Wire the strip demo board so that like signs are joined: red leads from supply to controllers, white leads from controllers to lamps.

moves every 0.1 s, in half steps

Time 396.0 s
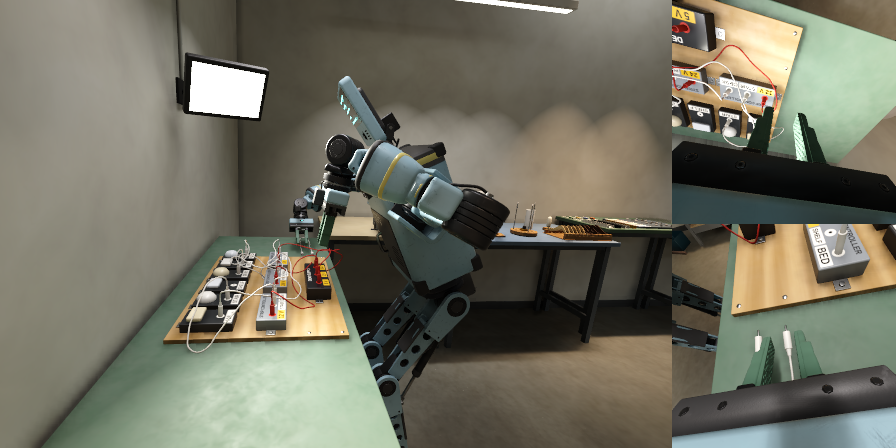C512 R468604606515564425402500481027e516537690 L495553437480598497516500401027e569528405

R503544476
R502536486
R500524494
R501514498
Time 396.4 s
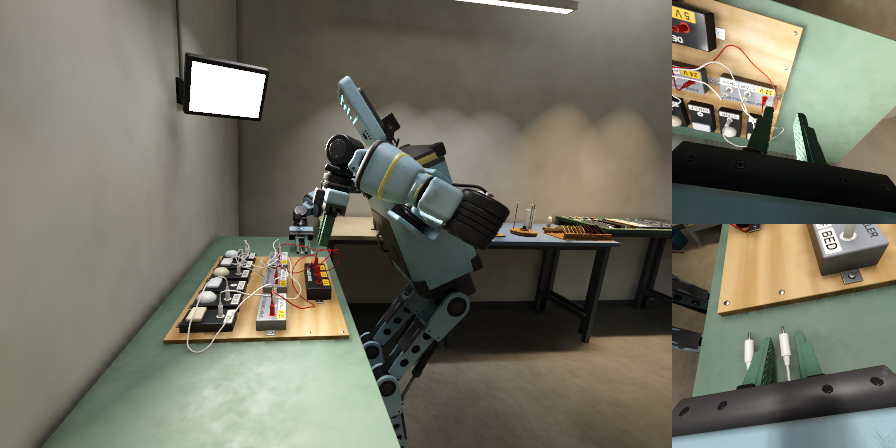C512 R468611602515564425402500481027e513540687 L495553437480598497516500401027e569528405

R500508500
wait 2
R499504502
R499502502
R499504504
hold
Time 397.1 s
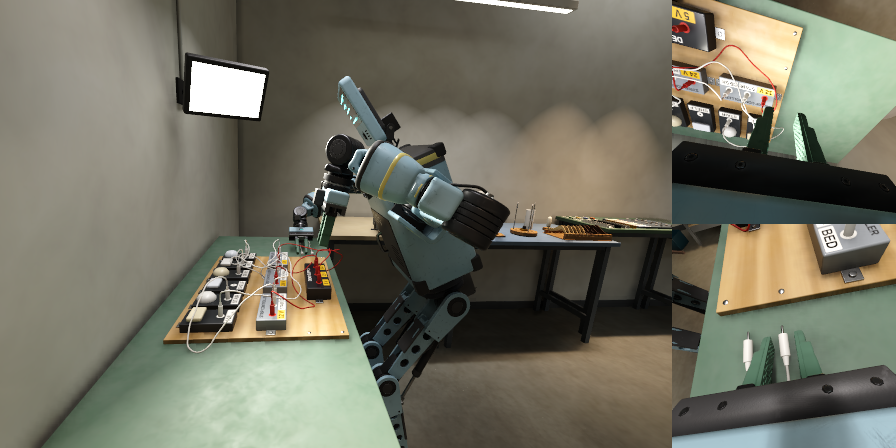C512 R468612602515564424402500481027e512540687 L495553437480598497516500401027e569528405

R498506506
hold
hold
R498506506502500501473
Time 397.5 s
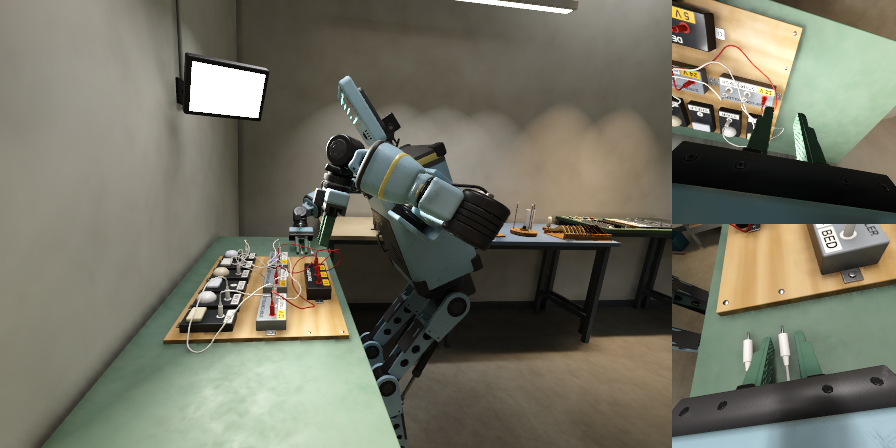C512 R468612602515564424402500481027e512540687 L495553437480598497516500401027e569528405

hold
hold
R497506503
hold
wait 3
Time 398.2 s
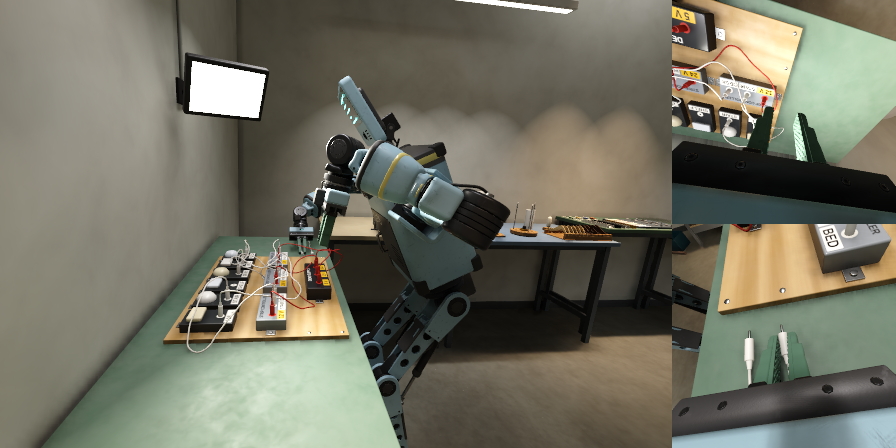C512 R468612603515564424402500481010e513540687 L495553437480598497516500401027e569528405

R497494501
R497480501
R498452499504500501500
R499428496506496502500
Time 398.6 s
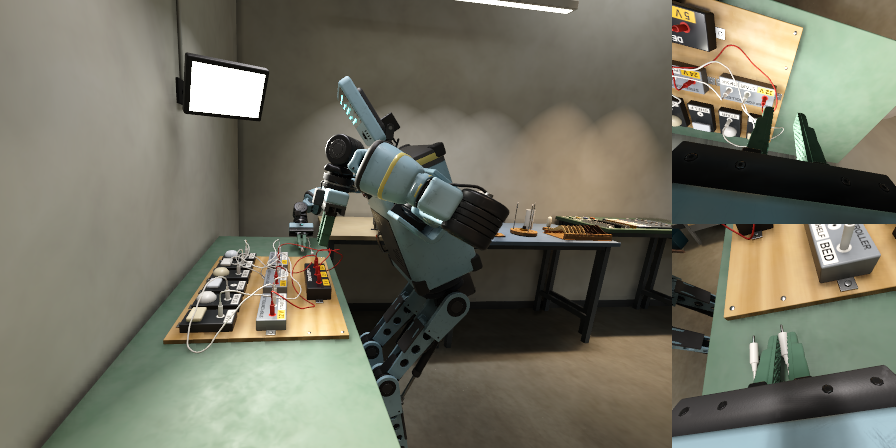C512 R468607603515565425402500481010e514539688 L495553437480598497516500401027e569528405

R498406487520488504500
R497398478533478508500e467458485
R493412468541472511500e439452468
R489432463544472514500e424450455
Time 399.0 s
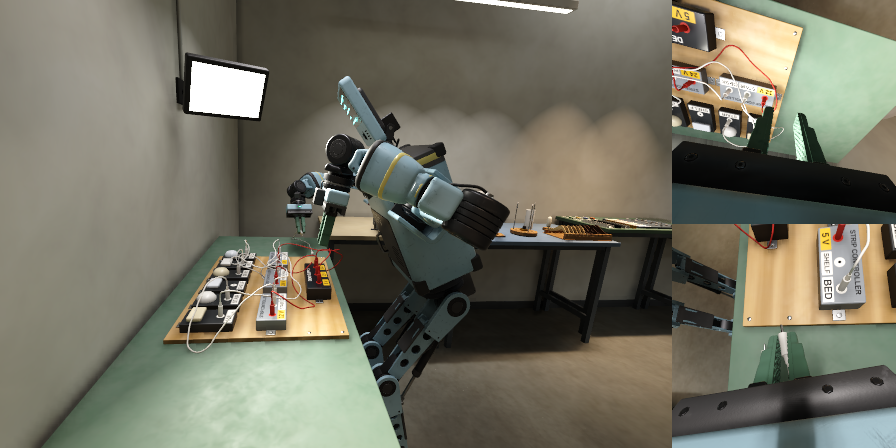C512 R467586598520582447406500465010e509530686 L495553437480598497516500401027e569528405

R486452458545472518500
R484464457543472522500
R484472453541470524500
R482480452541470524500
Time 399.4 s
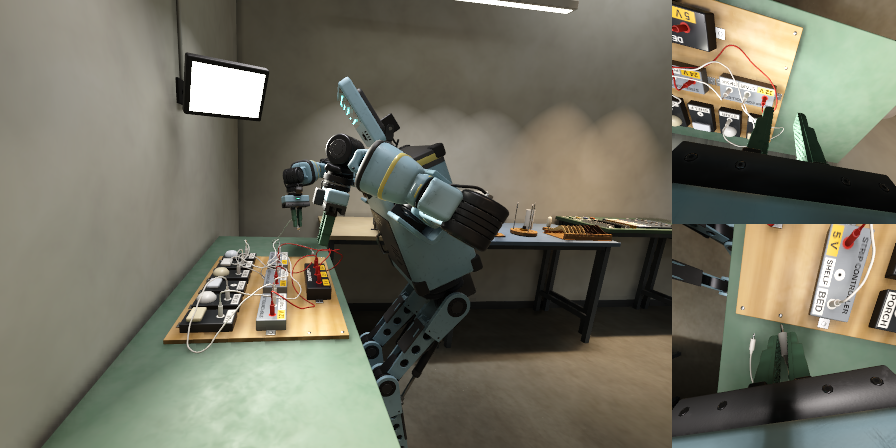C512 R463578588513597480416500445010e491520672 L495553437480598497516500401027e568528405

R478486449538472527500
R477490448537472529500
R477492448534470532500
R477494447533470534500e461454397
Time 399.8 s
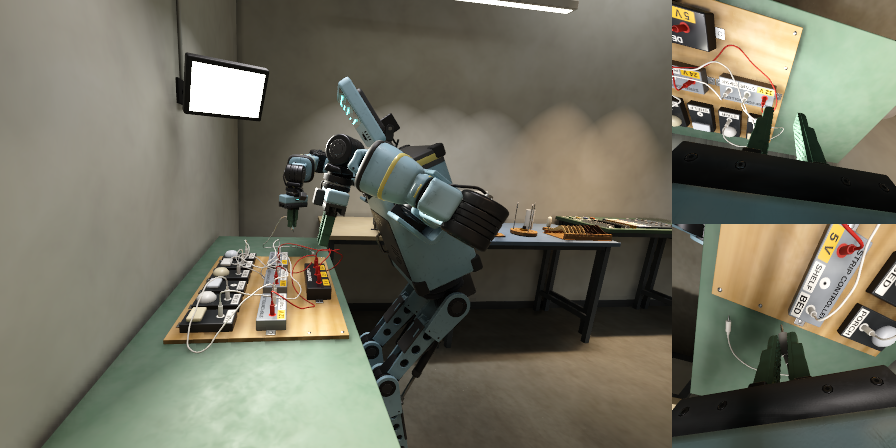C512 R459577579496600504428500430010e478510651 L495553437480598497516500401027e568528405

R477498447531470535500e470458398
R477504447530472537500
R477512448528472538500
R476518450525470540500
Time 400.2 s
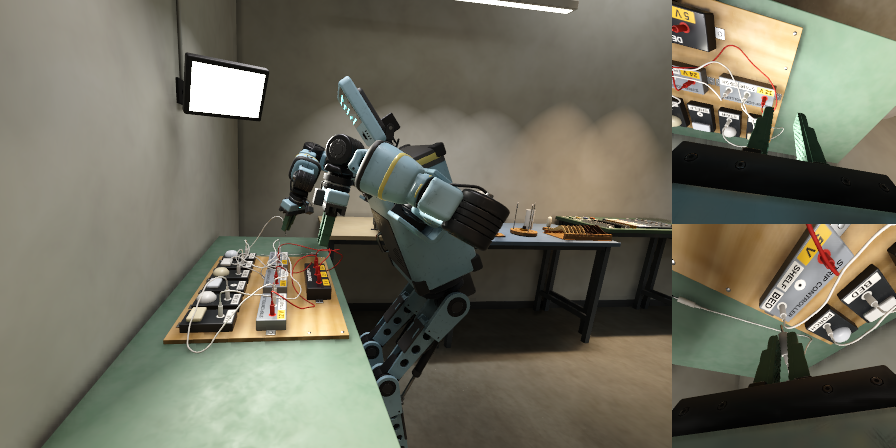C512 R454577568466591523445500416010e473503629 L495553437480598497516500401027e569528405

R477530455521472538500
R481544462517476533500
R487556475510484522500e490526440
R494556487505492512500e491528463
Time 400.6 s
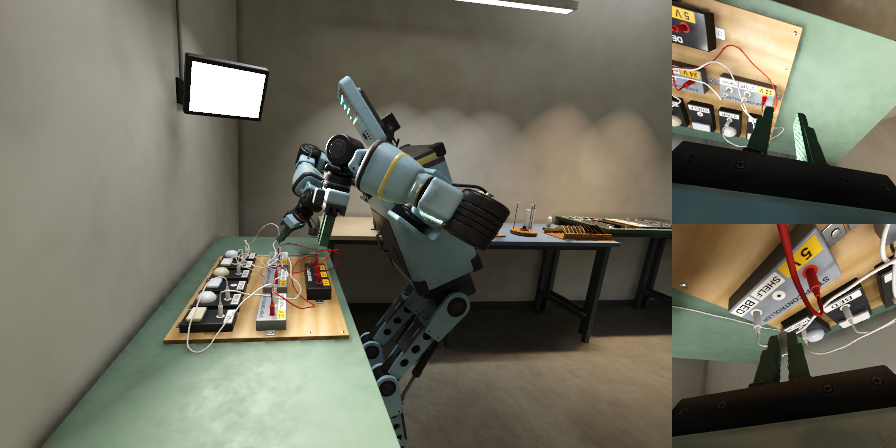C512 R449586560442577526460501408010e470506612 L495553437480598497516500401027e569528405

R497544495e493528477
R501530498e495520490
R500514500e498506499
hold
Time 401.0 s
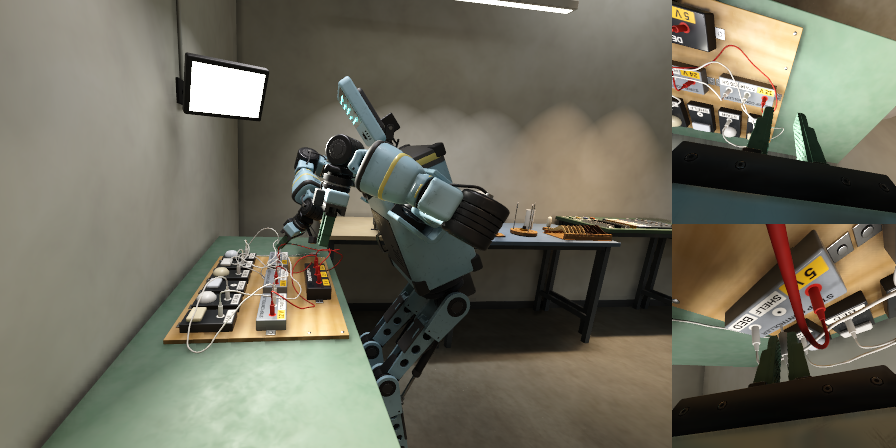C512 R449593559440576525462501408010e469510609 L495553437480598497516500401027e569528405

hold
hold
hold
hold
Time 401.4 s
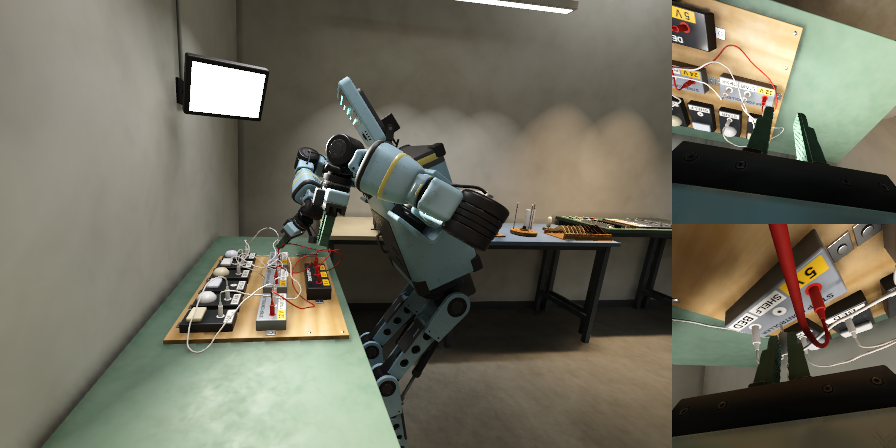C512 R449593559440576525462501408010e469510609 L495553437480598497516500401027e568528405

hold
hold
R503504499
R503508499
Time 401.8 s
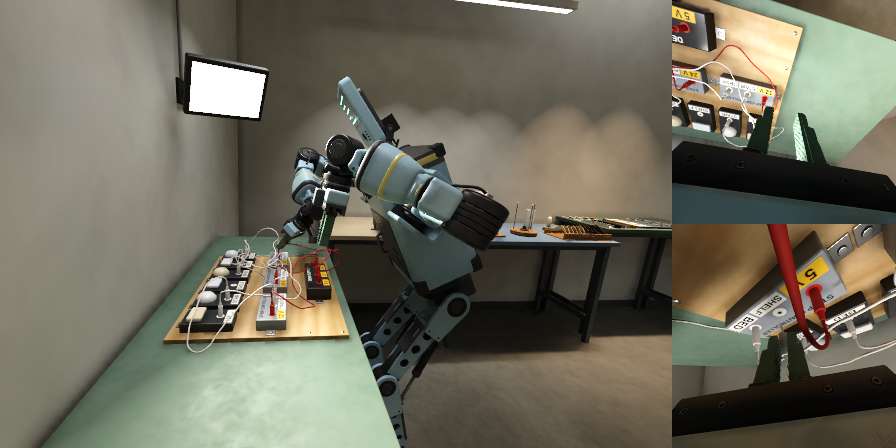C512 R449593559440576525462501408010e469510609 L495553437480598497516500401027e568528405

R503510499
R503512499
R501512498
R500512500
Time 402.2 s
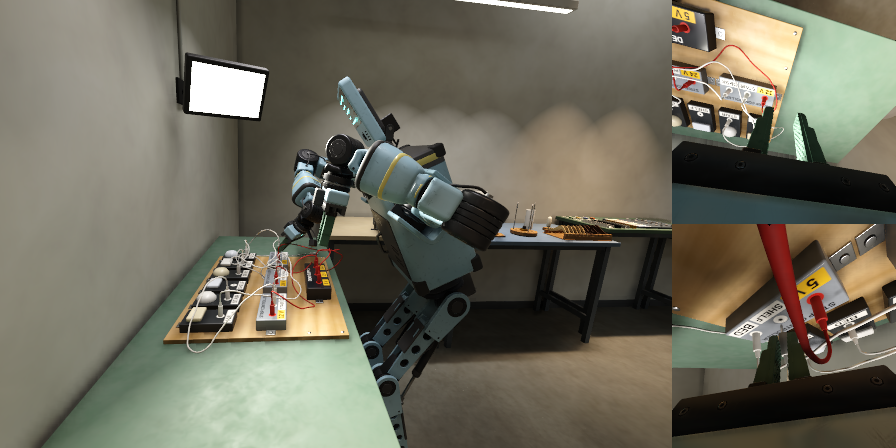C512 R450596559440576525462501408010e469512608 L495553437480598497516500401027e568528405

R500512500
R500514500
R500514500
R500512500
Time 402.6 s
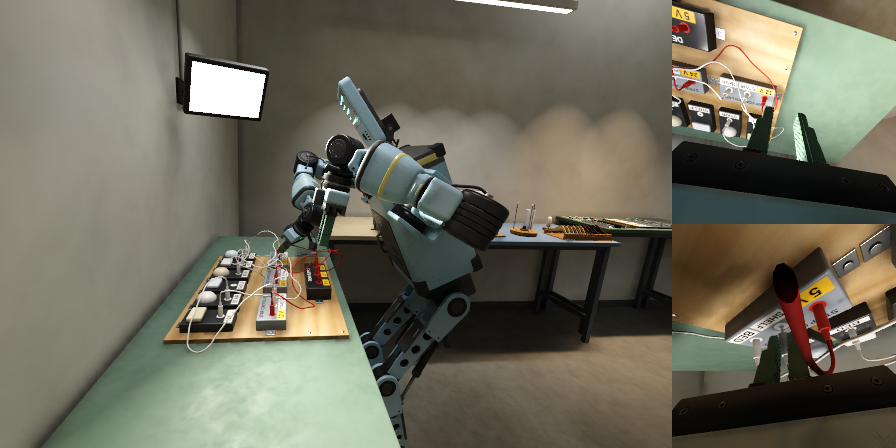C512 R450598559440576525462500408010e468514608 L495553437480598497516500401027e568528405

hold
hold
hold
hold
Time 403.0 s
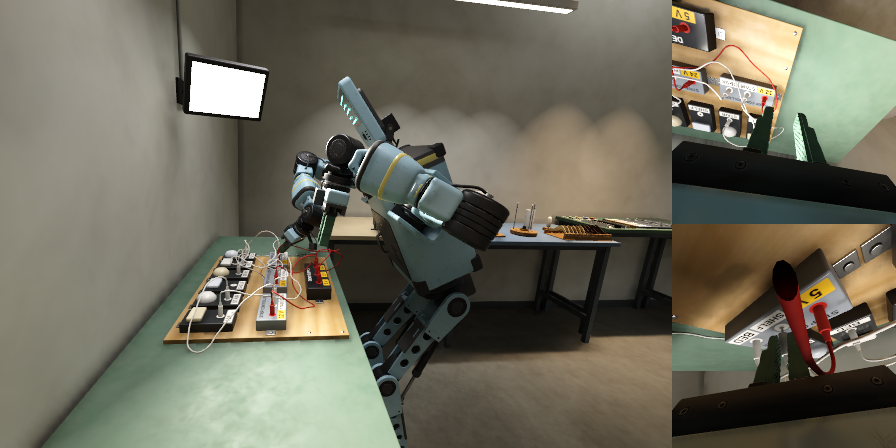C512 R450599559440575525462500408010e468514607 L495553437480598497516500401027e568528405

hold
R500512500
R500518500
R500520500
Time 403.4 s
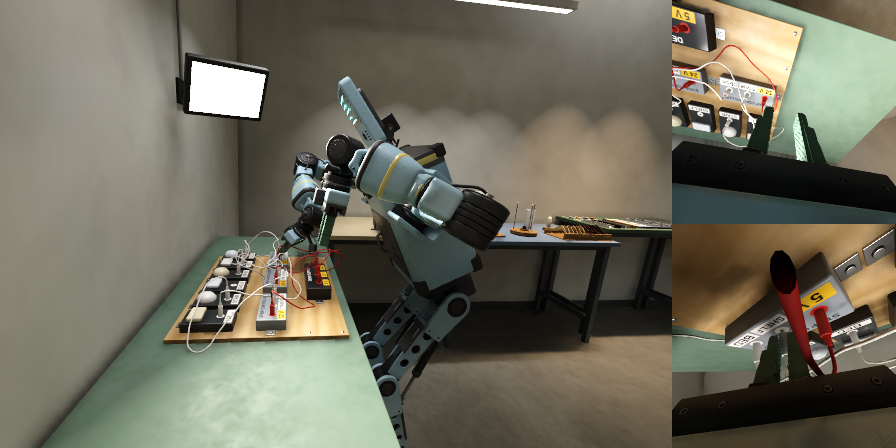C512 R450600559439575526461500408010e468515607 L495553437480598497516500401027e568528405

R502522501
R500526500
R500530500
hold
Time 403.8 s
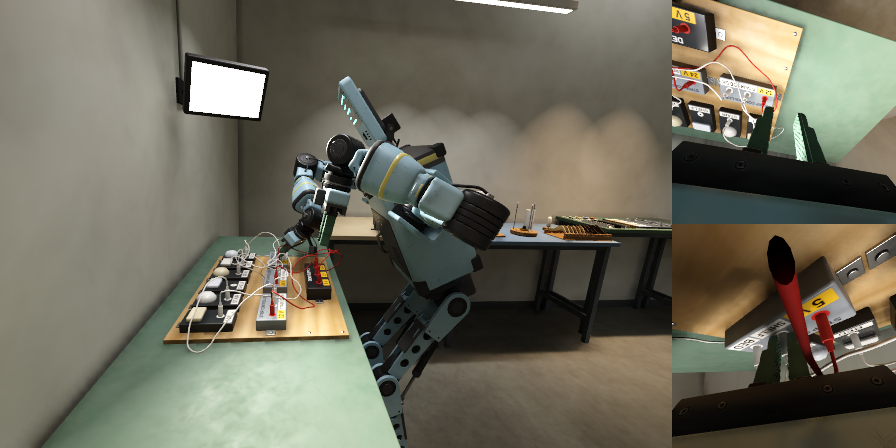C512 R450601559438574526461500408010e468517606 L495553437480598497516500401027e568528405

hold
hold
hold
R502516501
R500510500e501494504
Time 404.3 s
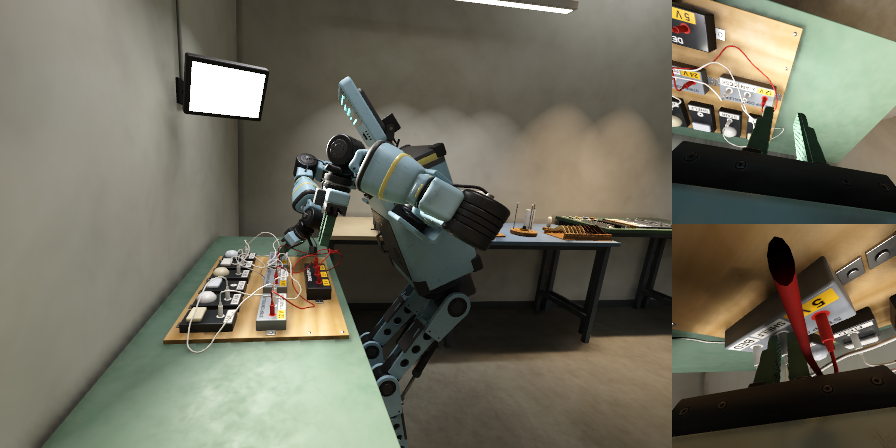C512 R450601559438574526461500408010e468517606 L495553437480598497516500401027e569528405

R500502500
R500496500
hold
hold
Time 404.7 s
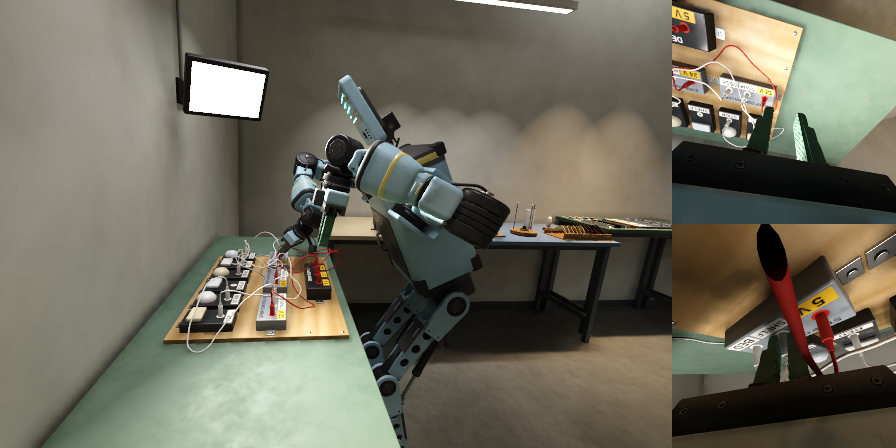C512 R449601559440576525462501408010e468515607 L495553437480598497516500401027e569527405

hold
hold
R500500500500500500500
hold
hold
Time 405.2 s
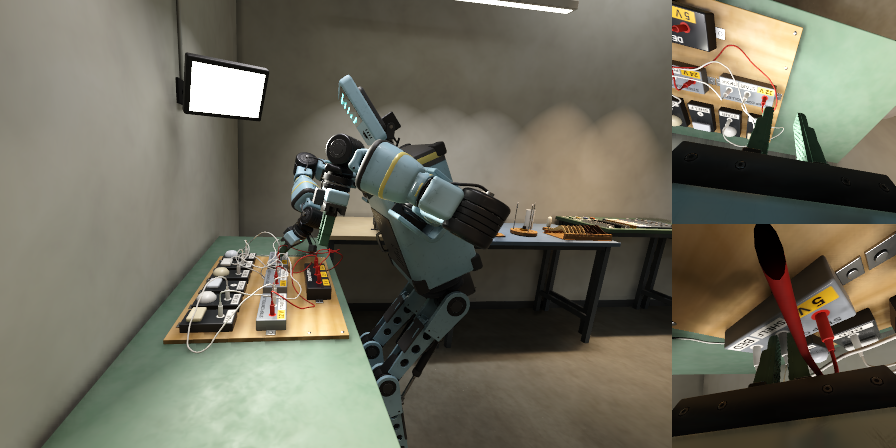C512 R449601559440576525462500408010e468516607 L495553437480598497516500401027e569527405

hold
R500500500500500500517
hold
hold
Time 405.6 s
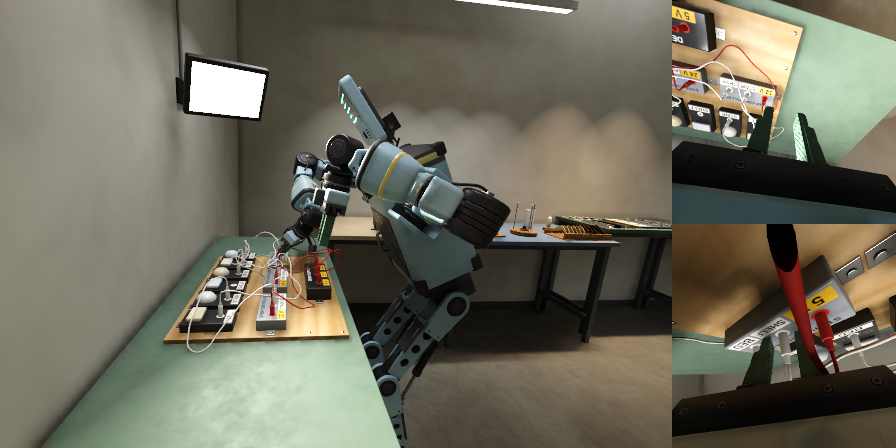C512 R449601559440576525462500408027e468515607 L495553437480598497516500401027e569527405

hold
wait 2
R507488498
R514474496
R526454491
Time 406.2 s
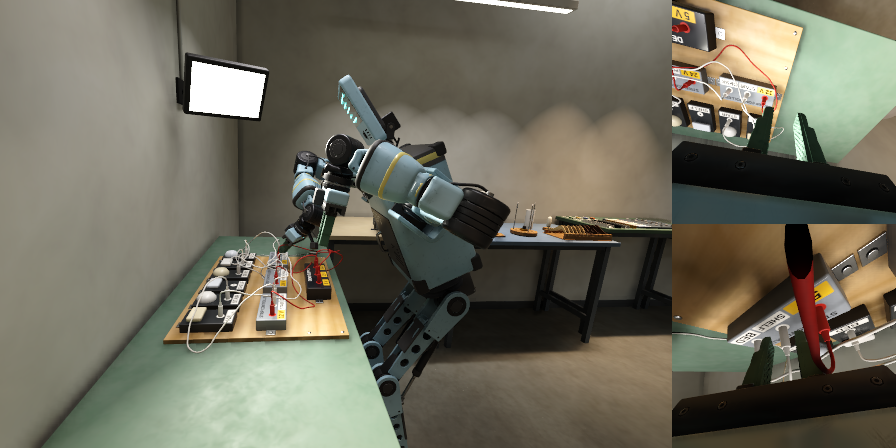C512 R451597558440576525462500408027e468514607 L495553437480598497516500401027e569527405

R537438491e509458497 Le499500502
R547412496499498497500e515442511
R553398506497494489500e521430538
R543414524491488474500
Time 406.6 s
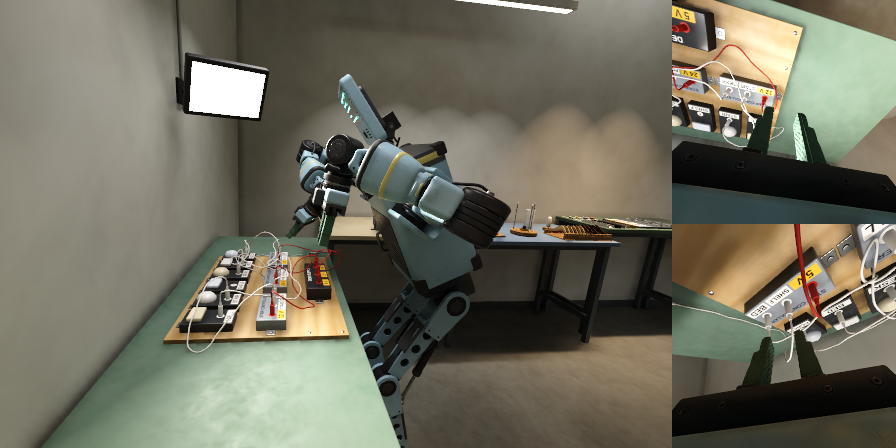C512 R462578558444580522465501406027e471502611 L495554437480598497516500401027e569527405

R529442541486482458500
R513462550484480451500
R506478554487478450500
R504488554489478448500
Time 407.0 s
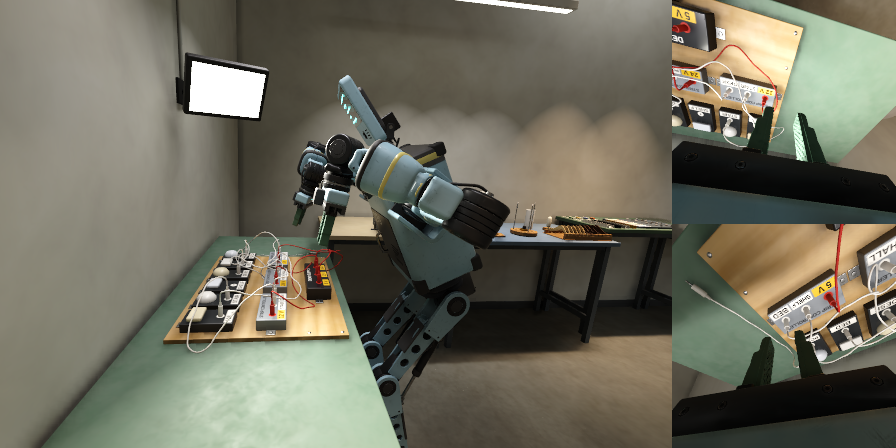C512 R465571569474596506480501402027e476501638 L495553437480598497516500401027e569527405

R504492554492478447500
R501496555494478448500
R500500559496478448500
R500504559497478449500e509532532
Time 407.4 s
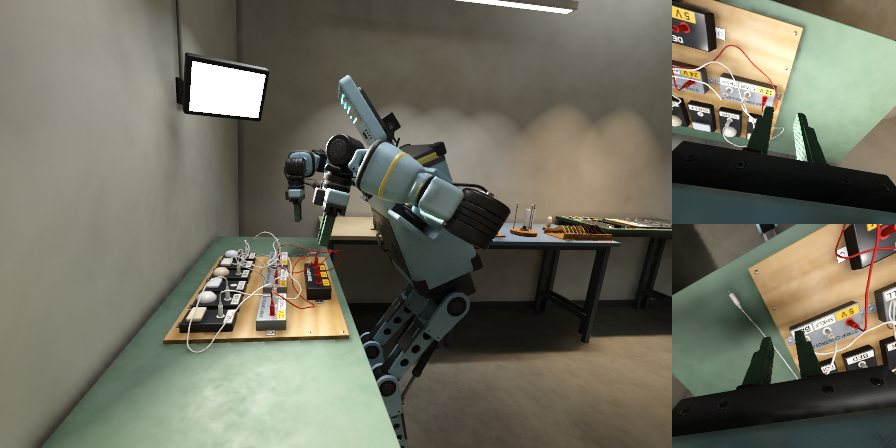C512 R465570581512599500496501400027e480510654 L495553437480598497516500401027e569527405

R501508557500476448500e501528515
R503514556502476448500
R503522556504478447500
R504530554506478447500
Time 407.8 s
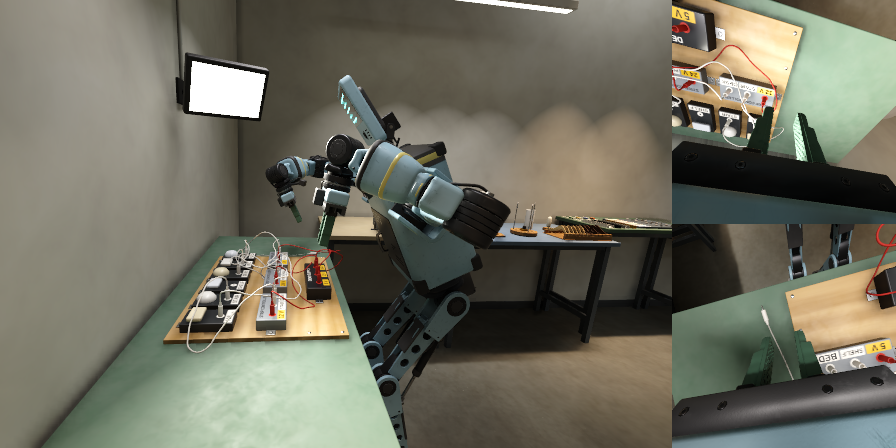C512 R466573593549587506513500401027e479517655 L495553437480598497516500401027e569527405

R507544551508478450500
R511564543510480455500e479536468
R514576534510482461500e475532459
R514576523508488475500e483534469
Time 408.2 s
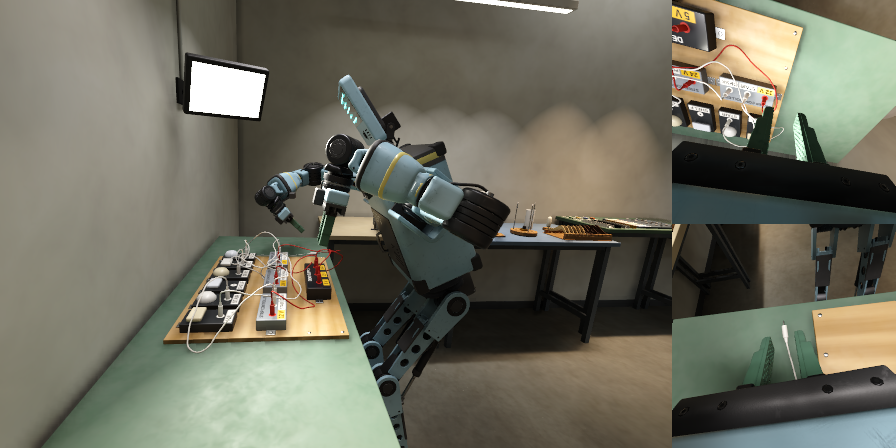C512 R468587601572566520526500404027e475525649 L495553437480598497516500401027e569527405

R510568514
R506546506500498500500
R505530504
R502514501500500500500
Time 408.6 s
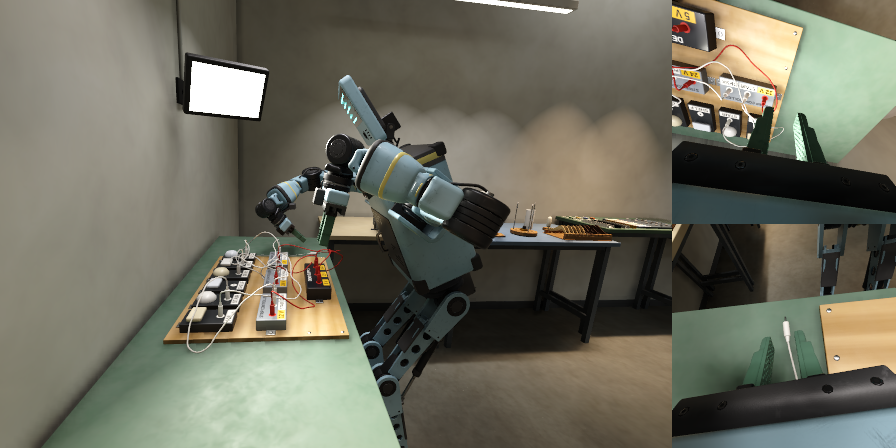C512 R470596603573564521528500404027e474531647 L495553437480598497516500401027e569527405

hold
hold
hold
R510504501
R522510505500502500500
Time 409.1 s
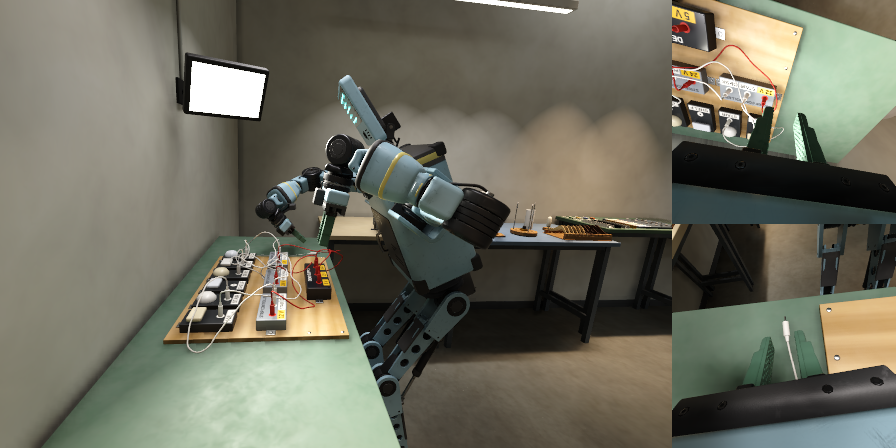C512 R470597603573564521528500404027e474532648 L495553437480598497516500401027e569527405

R535524509500506500500
R543536511500508500500
R543544511500508500500
R532546510500506500500
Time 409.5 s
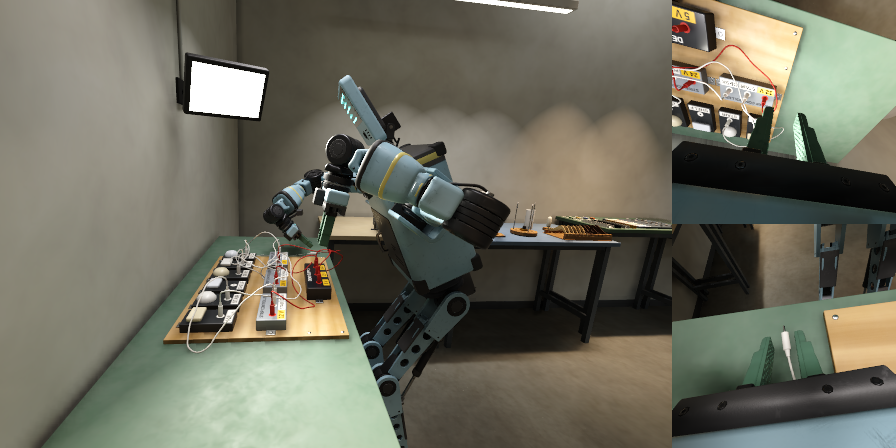C512 R479604605574564518523500403027e477535653 L495553437480598497516500401027e569527405

R521544507e504516506
R512536502e501512498
R504526501e499510496
R502516501
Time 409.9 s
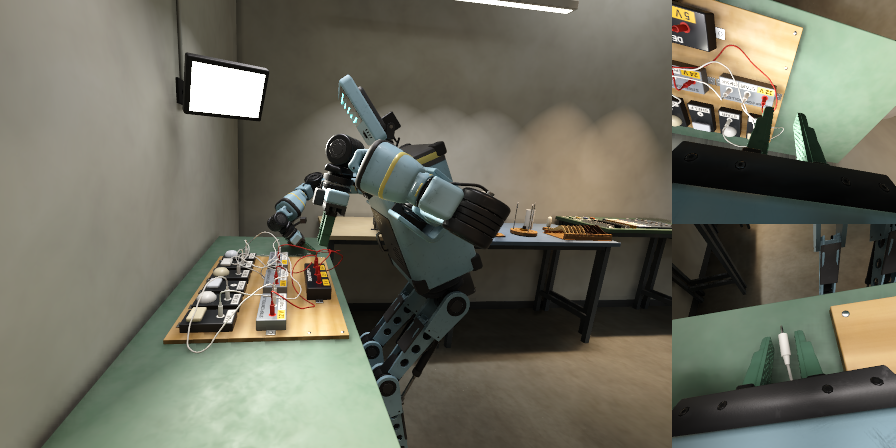C512 R482611606575564517522500402027e477538654 L495553437480598497516500401027e569527405

hold
hold
R500504500500502500473
hold
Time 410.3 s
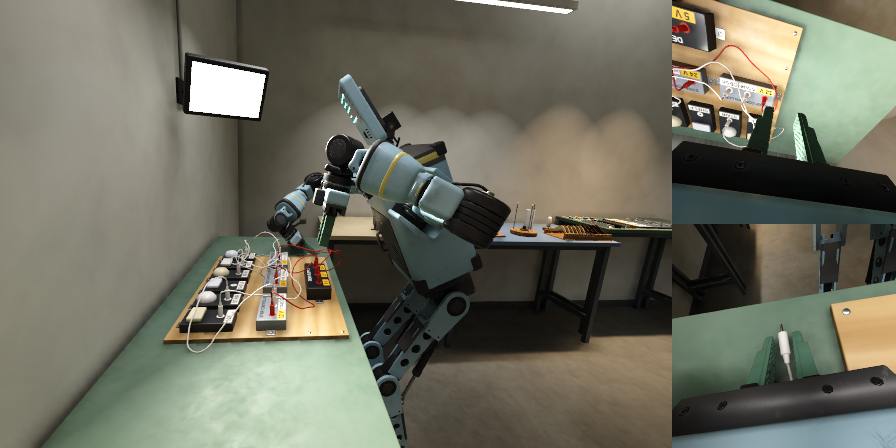C512 R482612606575564517522500402021e477539653 L495553437480598497516500401027e569527405

hold
hold
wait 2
R502494501
R502478501
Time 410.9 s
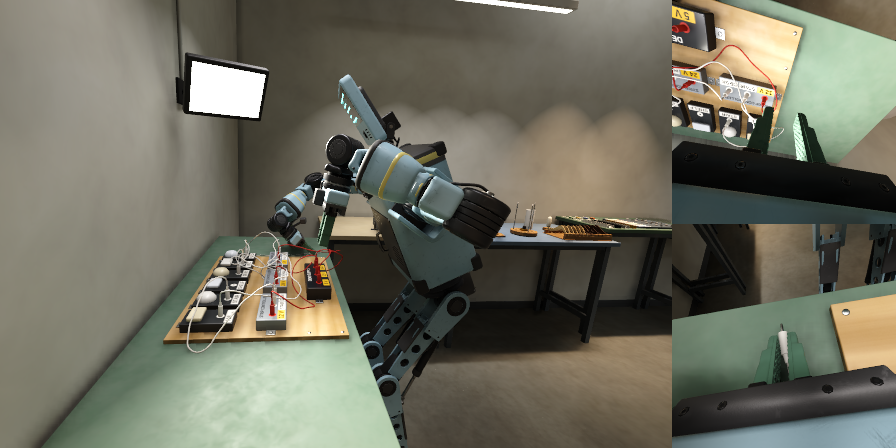C512 R482611606575564516521500402011e477539654 L495553437480598497516500401027e569527405

R500450500
R497426495499498502500
R494400487498494508500e503442509
R488382479496490513500e504428506
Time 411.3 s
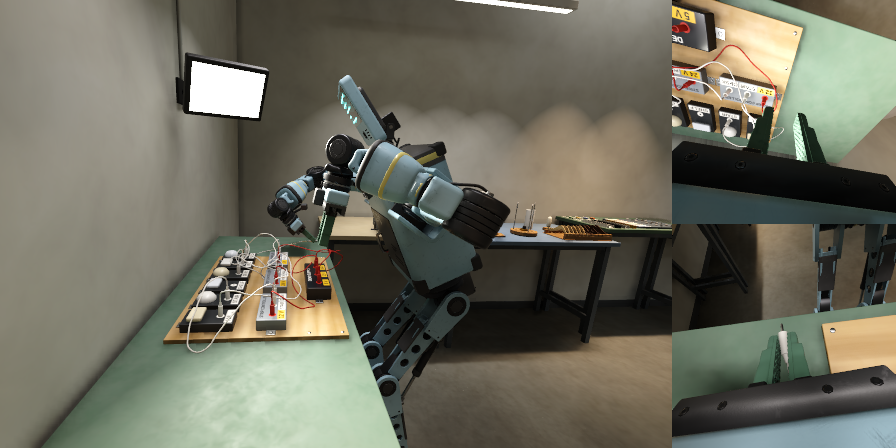C512 R481593604571568518524500403011e478531656 L495553437480598497516500401027e569527405

R480376464495486522500
R472384449493482527500
R463398432490478532500
R456412415485476535500e485436443
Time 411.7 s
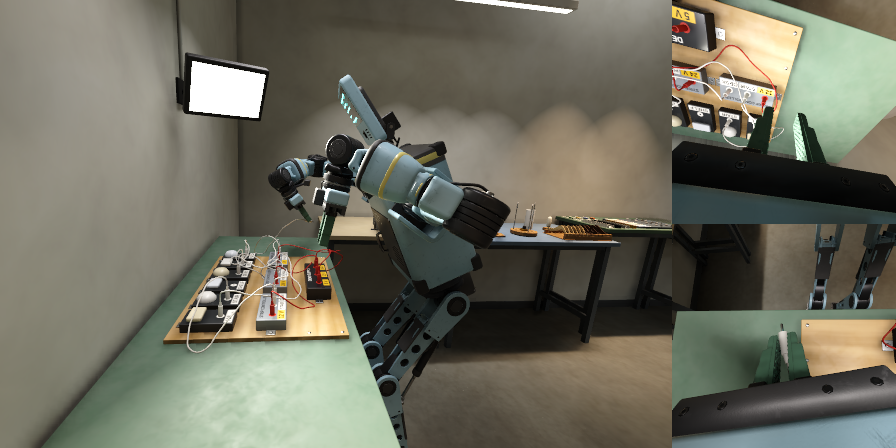C512 R474570592552583521538500407011e477516652 L495553437480598497516500401027e569527405

R448428399482474538500e481442427
R445444390479474539500e483454423
R441460382477474539500e483468421
R438470377475472538500e486474420
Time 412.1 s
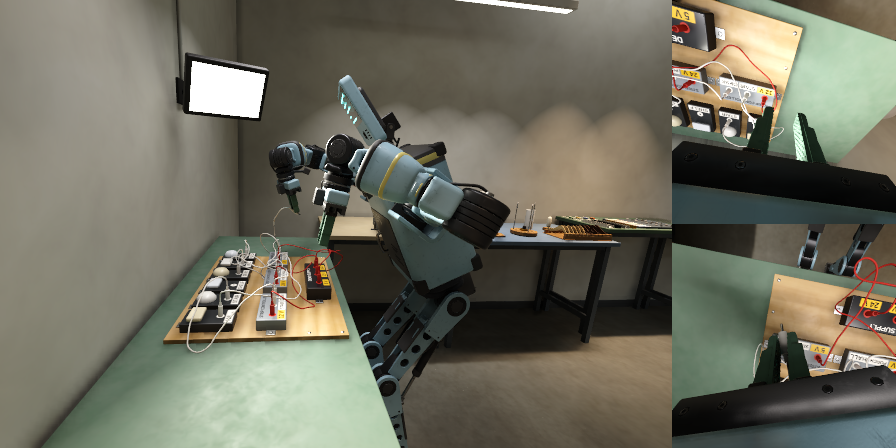C512 R462558568523596515555500417011e474505635 L495553437480598497516500401027e569527405

R437480375473472538500e489482423
R438488371471474537500e490492425
R437498369468474534500e490506432
R437506369467472531500e491514436
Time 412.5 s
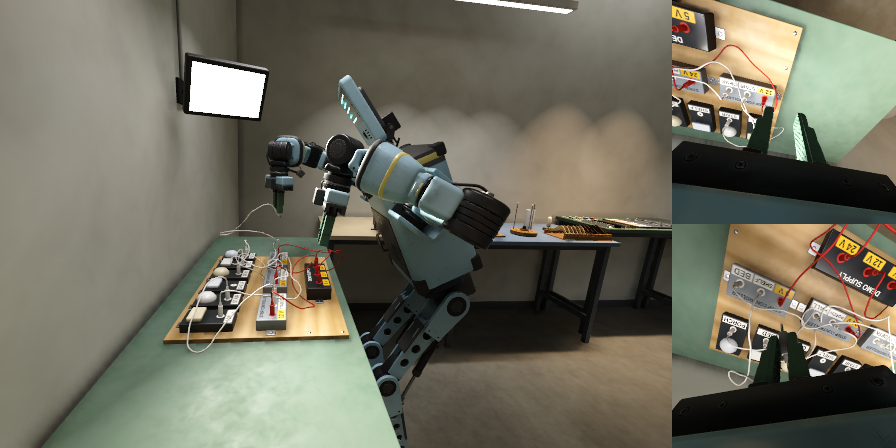C512 R449556540496600496571500430011e471503619 L495553437480598497516500401027e569527405

R437516369465472531500
R439522369463474530500
R440536372461474530500
R443546377460472527500e490560453
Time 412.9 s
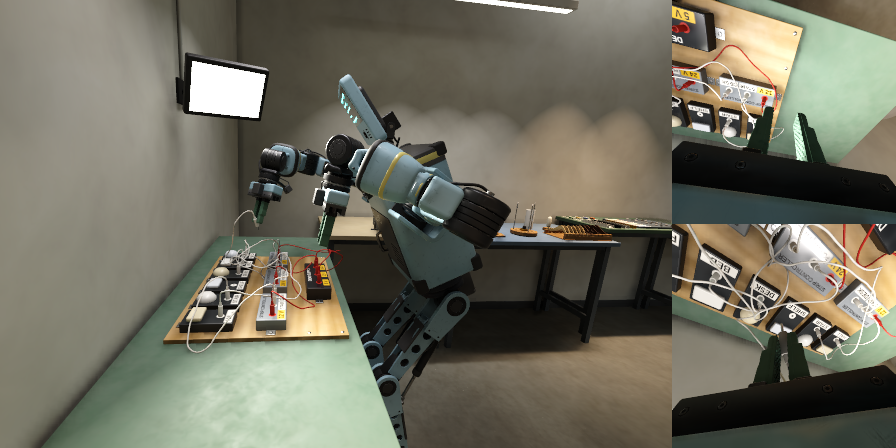C512 R436561512479592468584500446011e469511605 L495553437480598497516500401027e569527405

R448564387461474523500e492572460
R454582399462476519500e493586462
R467596426470482516500
R478600451477488512500
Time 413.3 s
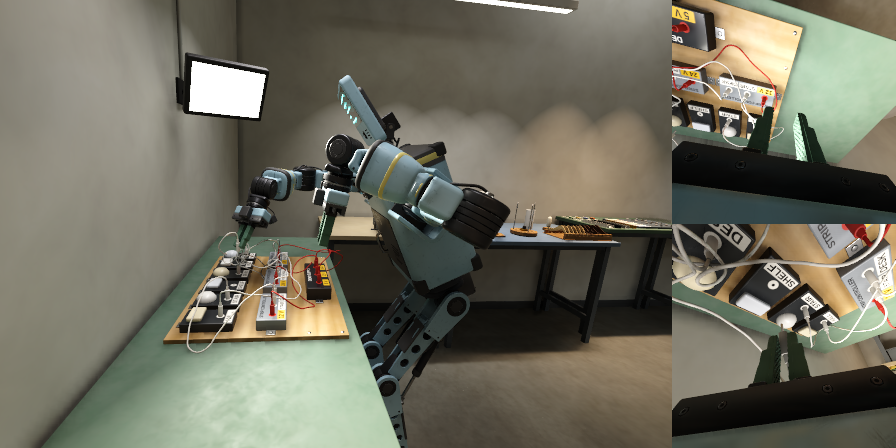C512 R429576494476580445591500460011e468527597 L495553437480598497516500401027e569527405

R488594473
R492578491
R496554499500500500500
R497534501
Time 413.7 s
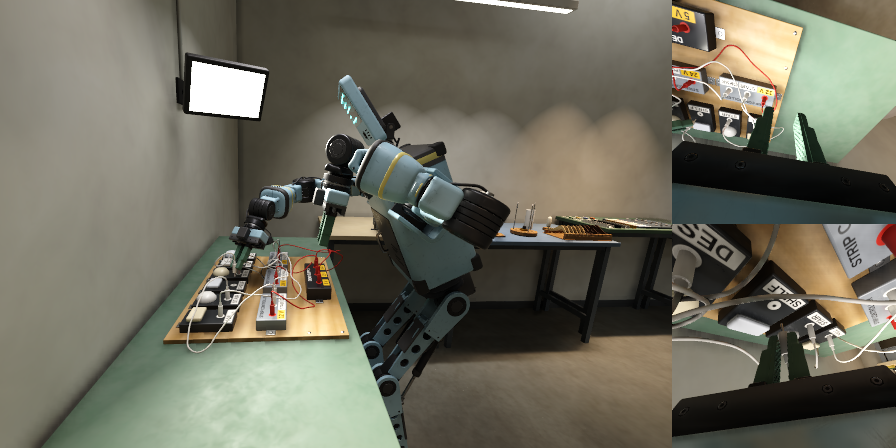C512 R427592490476576440593500462010e469539594 L495553437480598497516500401027e569527405

R499516502
R499506502500500500500
hold
hold
R500502500
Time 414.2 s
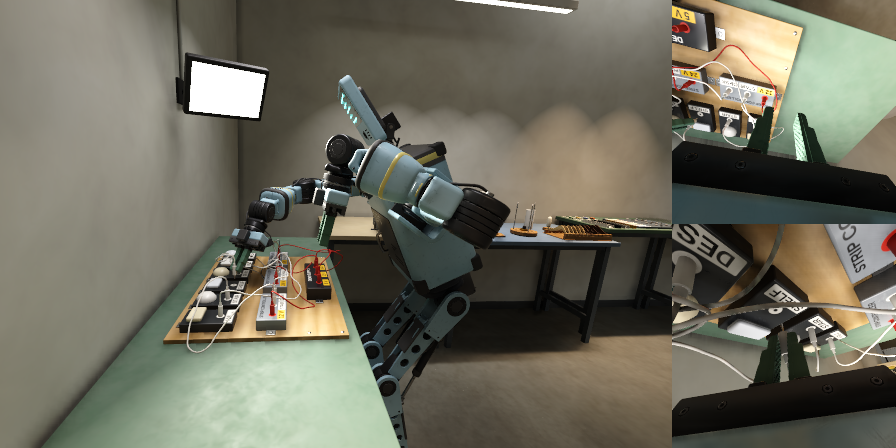C512 R427593490476576440593500462010e469540594 L495553437480598497516500401027e569527405

hold
R497504501
R497508503
R494512504e500500500
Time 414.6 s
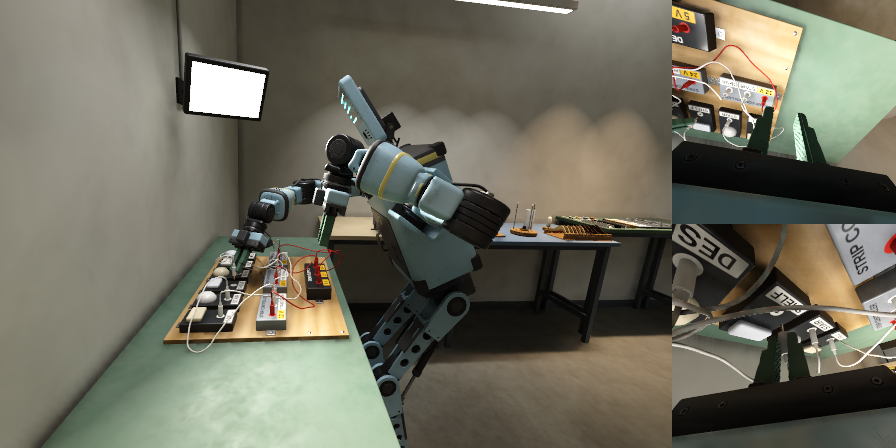C512 R427594490476576440593500462010e469541594 L495553437480598497516500401027e569527405

R494514504
R497514501
R502518501
R500516500
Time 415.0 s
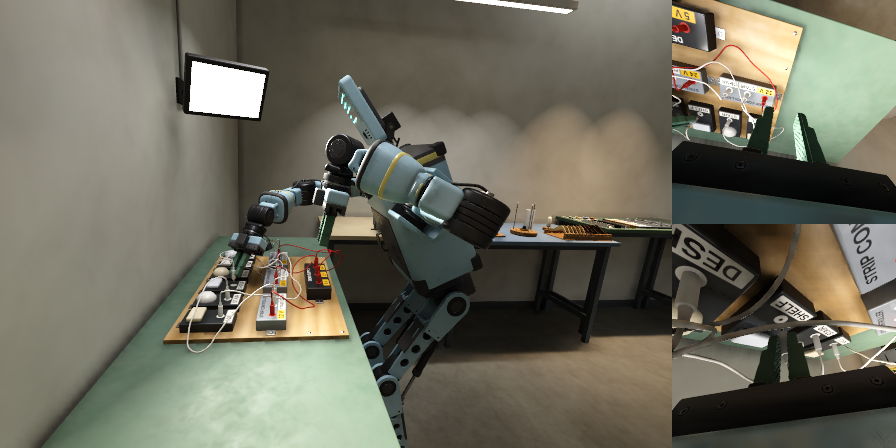C512 R426598491476576440593500462010e469542594 L495553437480598497516500401027e569527405

R500514500
R500512500
R500512500
hold
